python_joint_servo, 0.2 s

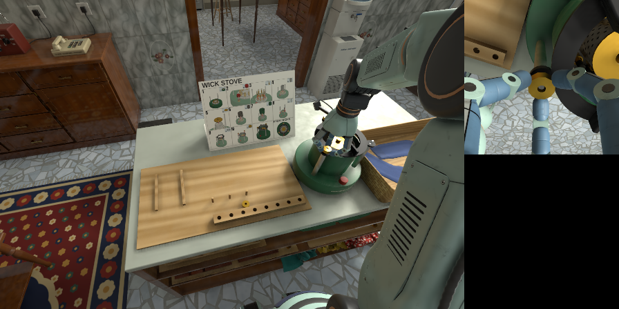R joints 26 18 102 3 53 70, 423 -207 1031, 0 -1 -100, -13 -99 1, 25, tips 0 -20 145, 17 10 146, -18 10 146. Torso joints 287. Base. Head -12 50. Camera 47 194 1534, 63 -13 -77, -21 -98 0
arm.servo_j([0.451, 0.314, 1.788, 0.058, 0.919, 1.222])
arm.gripper.move(0.025)
arm.move_thumb(0.000, -0.020, 0.145)
arm.move_index(0.017, 0.010, 0.146)
arm.move_middle(-0.018, 0.010, 0.146)
torso.move(0.287)
base.move(0.000, 0.000, 0.000)
head.move(-0.211, 0.872)

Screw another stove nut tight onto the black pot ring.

arm.servo_j([0.453, 0.313, 1.791, 0.065, 0.916, 0.709])
arm.gripper.move(0.022)
arm.move_thumb(0.000, -0.019, 0.145)
arm.move_index(0.016, 0.008, 0.145)
arm.move_middle(-0.018, 0.009, 0.145)
